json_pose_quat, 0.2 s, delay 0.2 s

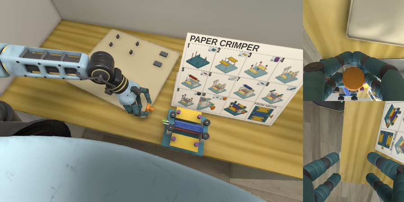R 323 -342 305, 0 0 -100, 97 24 0, 40, tips 19 -28 131, 19 28 131, -19 28 131, -19 -28 132. L 319 127 89, 3 -48 -88, 100 6 0, 0, tips 19 5 131, 19 -8 131, -19 -24 131, -19 24 131. Base. Head 19 63. Camera 112 20 597, 43 15 -89, 33 -94 0
{"right": {"position": [0.323, -0.342, 0.305], "rotation": [0.000, 0.616, 0.788, -0.002], "gripper": 0.040, "thumb": [0.019, -0.028, 0.131], "index": [0.019, 0.028, 0.131], "middle": [-0.019, 0.028, 0.131], "ring": [-0.019, -0.028, 0.132]}, "left": {"position": [0.319, 0.127, 0.089], "rotation": [0.182, 0.665, 0.704, -0.168], "gripper": 0.000, "thumb": [0.019, 0.005, 0.131], "index": [0.019, -0.008, 0.131], "middle": [-0.019, -0.024, 0.131], "ring": [-0.019, 0.024, 0.131]}, "base": [0.000, 0.000, 0.000], "head": [0.336, 1.101]}

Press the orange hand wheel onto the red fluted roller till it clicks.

{"right": {"rotation": [0.001, 0.616, 0.788, -0.001]}, "left": {"position": [0.295, 0.095, 0.069], "rotation": [0.251, 0.636, 0.693, -0.230], "thumb": [0.019, 0.002, 0.130], "index": [0.019, -0.005, 0.129], "middle": [-0.019, -0.017, 0.129], "ring": [-0.019, 0.018, 0.129]}}
